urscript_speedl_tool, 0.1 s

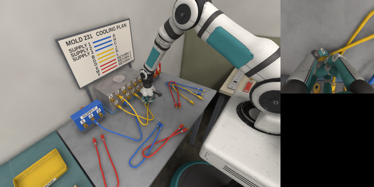R 3 659 705, -1 100 6, -100 -1 6, 13, tips 0 -12 147, -14 4 119, 8 13 149, -8 14 149, 20 7 91. Base. Camera 678, -6 63 77, 100 9 0

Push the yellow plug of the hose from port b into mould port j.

speedl(in_tool([0.000, 0.000, 0.000, 0.00, 0.00, 0.00]), a=5)
rq_move(255)
set_thumb([0.000, 0.000, 0.000])
set_index([0.000, 0.000, 0.000])
set_middle([0.000, 0.000, 0.000])
set_ring([0.004, -0.015, -0.007])
set_little([0.000, 0.000, 0.000])
set_base([0.000, 0.000, 0.00])
